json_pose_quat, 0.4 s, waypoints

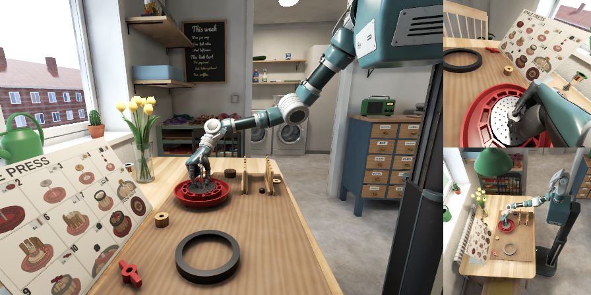R 557 -56 819, -24 20 -95, 62 78 1, 14, tips 16 26 124, 15 65 125, 7 45 63, -10 42 56, -22 42 51. Base. Camera 254 612 1136, 31 -92 -24, -95 -31 -1
{"arm": {"position": [0.557, -0.056, 0.819], "rotation": [0.150, -0.325, -0.932, -0.057], "gripper": 0.014, "thumb": [0.016, 0.026, 0.124], "index": [0.015, 0.065, 0.125], "middle": [0.007, 0.045, 0.063], "ring": [-0.010, 0.042, 0.056], "little": [-0.022, 0.042, 0.051]}, "base": [0.000, 0.000, 0.000]}

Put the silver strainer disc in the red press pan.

{"arm": {"position": [0.557, -0.056, 0.799], "rotation": [0.147, -0.326, -0.932, -0.058], "gripper": 0.000, "thumb": [0.016, 0.041, 0.120], "index": [0.017, 0.050, 0.120], "ring": [-0.011, 0.042, 0.056], "little": [-0.021, 0.042, 0.051]}, "base": [-0.001, 0.000, 0.000]}
